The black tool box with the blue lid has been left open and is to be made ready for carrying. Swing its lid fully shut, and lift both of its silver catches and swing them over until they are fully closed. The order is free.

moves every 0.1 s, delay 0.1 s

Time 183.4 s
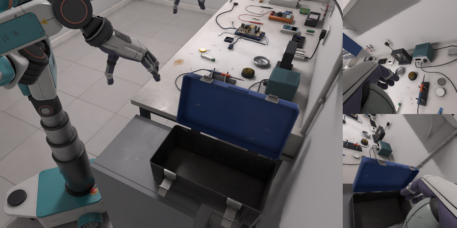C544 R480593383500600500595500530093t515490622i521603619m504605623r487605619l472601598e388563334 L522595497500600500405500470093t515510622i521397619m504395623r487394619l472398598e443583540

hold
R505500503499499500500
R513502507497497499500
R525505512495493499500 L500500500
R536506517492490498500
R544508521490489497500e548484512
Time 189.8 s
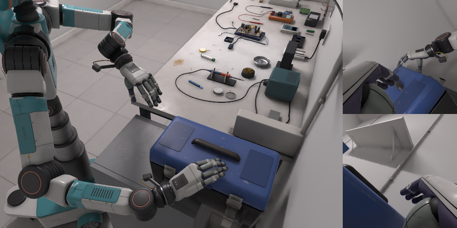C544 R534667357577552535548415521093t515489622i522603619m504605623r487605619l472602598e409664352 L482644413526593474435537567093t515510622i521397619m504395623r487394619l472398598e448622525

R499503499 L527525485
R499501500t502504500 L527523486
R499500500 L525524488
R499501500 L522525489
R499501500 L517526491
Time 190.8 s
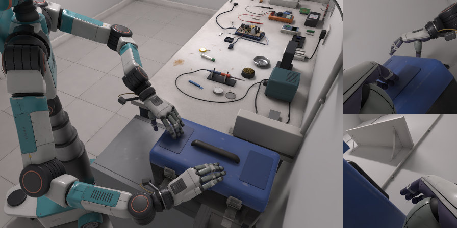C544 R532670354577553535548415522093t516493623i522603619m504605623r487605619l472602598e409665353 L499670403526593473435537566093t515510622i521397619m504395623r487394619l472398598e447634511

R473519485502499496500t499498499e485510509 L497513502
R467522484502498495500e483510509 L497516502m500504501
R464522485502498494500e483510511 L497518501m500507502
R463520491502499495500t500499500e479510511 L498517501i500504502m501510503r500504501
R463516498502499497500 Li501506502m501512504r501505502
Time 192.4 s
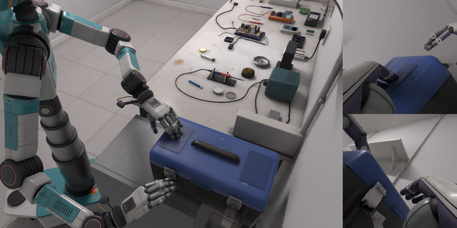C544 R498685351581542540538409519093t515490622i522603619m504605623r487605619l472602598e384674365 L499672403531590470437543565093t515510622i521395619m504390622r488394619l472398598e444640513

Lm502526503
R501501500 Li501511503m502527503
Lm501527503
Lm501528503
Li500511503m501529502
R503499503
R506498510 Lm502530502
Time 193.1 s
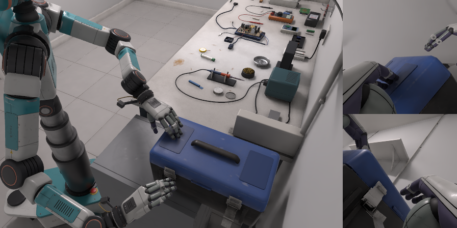C544 R498685352581542540538409519093t515490622i522603619m504605623r487605619l472602598e384674365 L499672403531590470437543565093t515510622i521396619m504391622r488395620l472398598e444640512

R508494514500499500500 Li500511503m502530502
R507489513e498499499 Lm502531502
R504484507e496496495
R501480501e494494493 Lm501532502
R500477498e494494492
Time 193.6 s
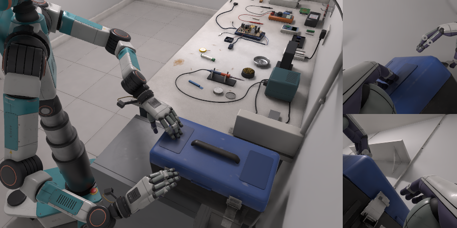C544 R501679357581543540538410519093t514489622i522603619m504605623r487605619l472602598e383674365 L499672403531590470437543565093t515510622i521396619m504392622r488395620l472398598e444640512

R500477499e494494492 Lm501533502r500507502
R501478501t501502501e495494493
R503478504e496494493 Lm502534502
R505479508t500502500e498495494 Lm502534501
R506481511t500502500e499496495 Lr501506501
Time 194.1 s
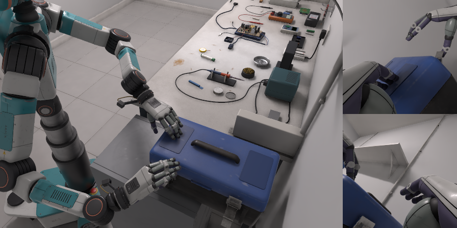C544 R501666358581543540538409519093t515489622i522603619m504605623r487605619l472602598e381670360 L499672403531590470437543565093t515510622i521397619m504393622r487396620l472398598e444640512

R507484512e500497496 Lm502535501
R507487512e501497496 Lr501505501
R507491512e502499497
R507495512e503501500 Lr500504502
R508497513e504502501
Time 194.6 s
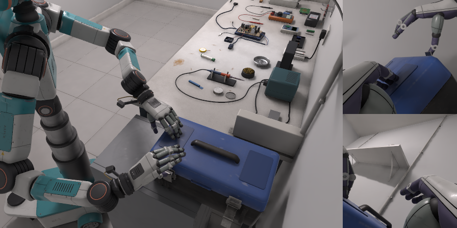C544 R505659364581543540538410519093t512488621i522603619m504605623r487605619l472602598e381669358 L499672403531590470437543565093t515510622i521397619m504393622r488396619l472398598e444640512

R509498514t504504501e506503502
R508500512t507506502e506504504 Li501511502
R506500509t509508503e505504505 Lr501503501
R505500506t512509503e504505505 Li501510502r501502500
Rt513511503e504505505 Li501511503r501500500
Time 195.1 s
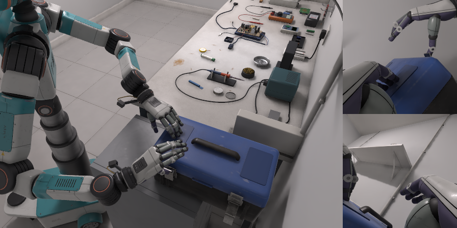C544 R506659368581544539539410520093t507484620i522603619m504605623r487605619l472602598e382668357 L499671404532590470437544564093t515510622i521400620m503396623r487398621l472398598e444640513

Rt515512503 Li501513503
Rt516513503 Li501512503r501499500
Rt517514503 Li501510502
R502500498t517514503 Lm504531500r501499499
R500501488t517515503 Lr500499499
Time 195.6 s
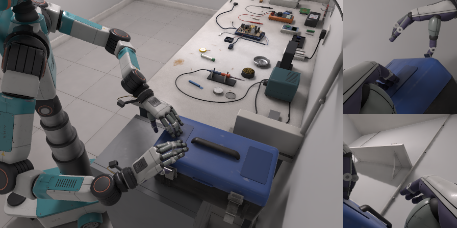C544 R506659368581545539539410521093t511487621i522603619m504605623r487605619l472602598e382668357 L499671404532590470437544564093t515510622i520401620m502397623r488397620l472398598e444640513

R500503479503501498500t515514502 Li502510502m504530501r499498499
R501505471502502499500e506502500 Lm504529501
R513515468501505500500t503506501e515503500
R528524467501509500500t492494500e527508505 Lm504528501
R537529468501512500500t489490499e535510509
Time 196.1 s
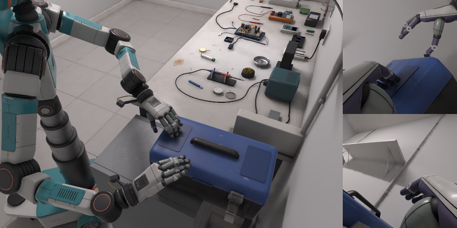C544 R510664354583542536539409517088t527501623i522603619m504605623r487605619l472602598e386669357 L499671404531590469437544564093t515510622i522401620m504397623r487394619l472398598e444640513

R539531468500513500500t490491499e540509511
R539532468500513500500e544507512 Li500510502m503527501
R540532469500512500500 Lm503526501
R542529473499511501500 Li499510502
R544523478499510501500 Lm503525502
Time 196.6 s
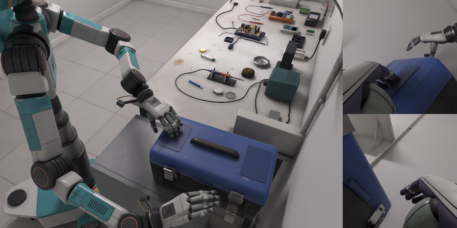C544 R532680337590541517541409507093t516491622i522603619m504605623r487605619l472602598e410673364 L499671404531590469437544564093t515510622i522401620m504397623r487394619l472398598e444640513

R542513487500507501500
R537504497 Lm503524502
R528495501
R521488499 Lm503524502
R511483497 Li499509502m503523502
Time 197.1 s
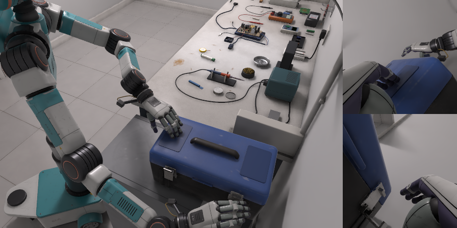C544 R552682333590542510542409504093t516490622i522603619m504605623r487605619l472602598e434666367 L499671404531590469437544564093t515510622i522401620m504397623r487394619l472398598e444640513

R503478495t499500500e491499491
R501477498497499502500e487497485
R504478503492497506500t499502500e488492481 Li499510502m503523502
R508479509486494511500e490483472 Lm503522502
R511483516481491515500t500502500e493470464
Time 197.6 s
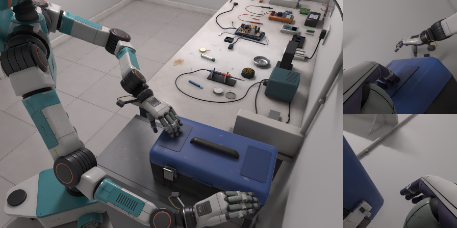C544 R554670333587549508547413514093t515489622i522603619m504605623r487605619l472602598e431663361 L498671404531590469437544564093t515510622i521401620m504397623r487394619l472398598e444640513

R512488521478489518500
R512492523477489518500 Lm503521502
R510498520476489518500
R508502516477489519500t501501500 Li499510502
R506504513478490518500 Lm503520502
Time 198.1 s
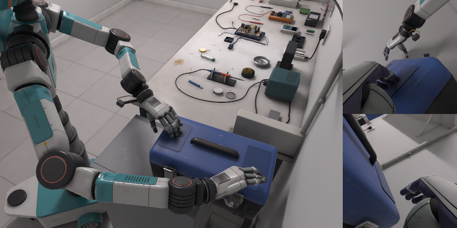C544 R559666345565576496564448557093t514490622i522603619m504605623r487605619l472602598e433641343 L498671404531590469437544564093t515510622i521401620m504396623r487394619l472398598e444640513

R504506510480491516500
R502505506488494510500t500500501
R501502501496498504500t500499500
Ri500501500 Lm503519502
hold
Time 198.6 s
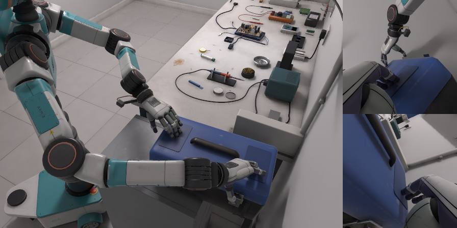C544 R559668348551584482564477573093t515491622i521603619m504605623r487605619l472602598e441629342 L498671404531590469437544564093t515510622i521401620m504396623r487394619l472398598e444640513

hold
Lm504518502
R501503500
R502504500
hold
Lm504518502
hold
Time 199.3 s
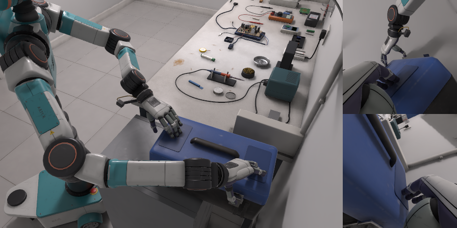C544 R560668348551584483564476573093t515490622i521604619m504605623r487605619l472602598e441629342 L498671404531590469437544564093t515510622i521400620m504396623r487394619l472398598e444640513

Lm504517502
R501503499t500504500i500497501m500497500r500497500l500498501
R501506499t500506500i500494502m500494500r500494500l500496502
R501509499t500506500i500491503m500491500r500491500l500494503
R501510498t500506500i501490503m500495500r500496500l500494503 L499520499505501506500
R501511498t500500501m500495500r500496500
R502512498t500505501i502498501m500499500l500499501 Lm505517503
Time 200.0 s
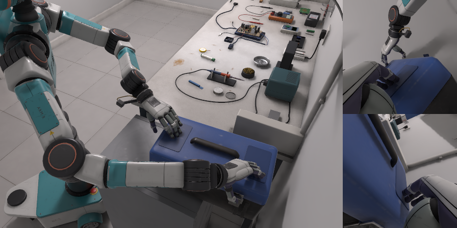C544 R559669348552583483563475573089t515496622i519603619m504597623r488598620l472595602e441630342 L498671404531590469437544564093t515510622i521400620m504395623r487394619l472398598e444640513

R502513498t501519501i502491502m500496500 L499519499
R502514498t502533499i502485504m500493501 Li500511502
R502514499t502536497i501481505m500490501
Rt502533496i501479505m501488500
Rt503530496i502478505r500498500l501499501
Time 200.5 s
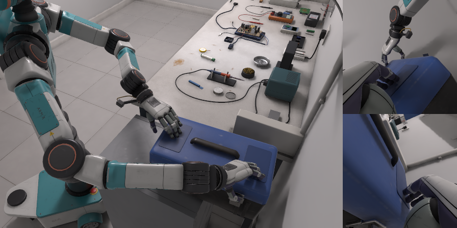C544 R559669348554583484563473573080t514506623i519605618m503598623r488596620l471595602e441631343 L498671404531590469437544564093t515510622i522399620m504394623r487394619l472398598e444640513

Ri502478505m502488500
R502513500 Lm504519503
R502510500t502526497i501480505m502490501 L500516500
R501503498t502512500i502486504m502496501r500504500l500503499 L500508500
R499494495t501493501i502495502m501505501r500508500l499506497 L499499500m503520502
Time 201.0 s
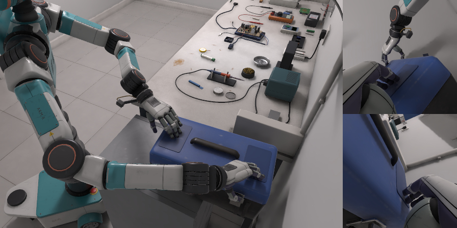C544 R559669348554583484563473573077t515507623i518603619m503595623r488594620l472594602e441631342 L498671404530590469437543564093t515510622i522400620m505394623r487394619l472398598e444640513

R495483493t500483499i502501500m501509500r500508500l499507496 L497491500i498511503
R488472490t499480498i502503499m500511500 L492481503i498509502m501516501
R480466488t500487498l500503498e481468480 L486471509i499499500m501508500e507478511
R477467488r500501500e477461479 L482467513i501488497m498493500e506478516
R479471489r500502500 L481468513i501485496m497485498
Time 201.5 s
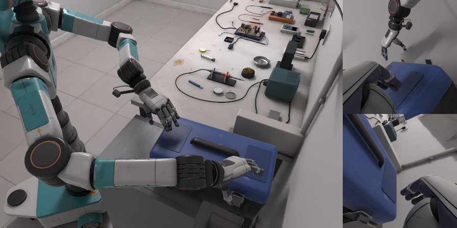C544 R553657342551584482564476573093t515490622i521603619m504605623r488603620l471601599e436621336 L494661406527592473435538566084t515510622i520410622m508412625r487394619l472398598e447633515

R481475492 L481472513i501489497
R485480495t500501500r500502500e489444493 L484477511m498490498e500494508
R488484496 L487481509e501490509
R493490495 L493490505i500499500
L498497502
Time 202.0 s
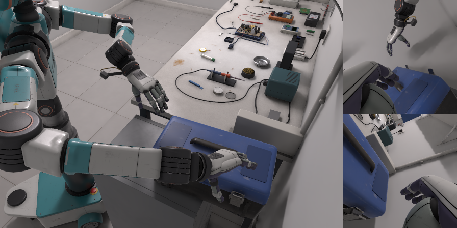C544 R545645338551584482564477573093t515490622i521604619m504605623r487605620l471602598e428595330 L486648412526593473435538566093t515510622i521397619m504396623r487394619l472398598e448626523

L499500500
hold
hold
hold
R499500500
R498499500 L500500500
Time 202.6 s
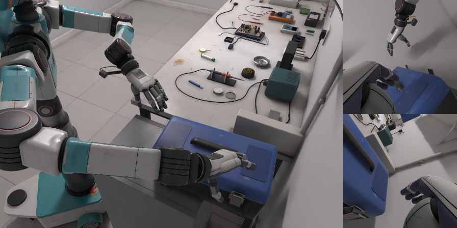C544 R545645338551584483564476573093t515490622i521604619m504605623r487605620l471602598e427594330 L485648412526593473435538566093t515510622i521396619m504395623r487394619l472398598e448625523

R498498500
hold
hold
hold
hold
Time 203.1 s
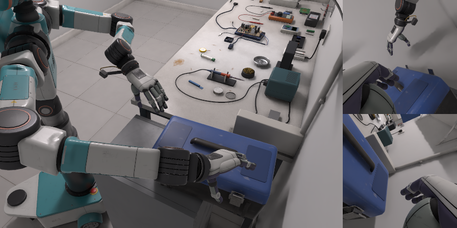C544 R544645338551584482564476573093t515490622i521604619m504605623r487605620l471602598e427593330 L485648412526593473435538566093t515510622i521396619m504395623r487394619l472398598e448625523

hold
hold
hold
hold
hold
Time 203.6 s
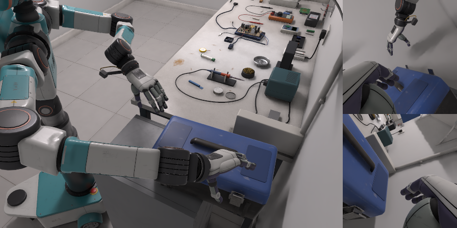C544 R544645338551584483564477573093t515490622i521604619m504605623r487605620l471602598e427593330 L485648412526593473435538566093t515510622i521396619m504395623r487394619l472398598e448625523

done
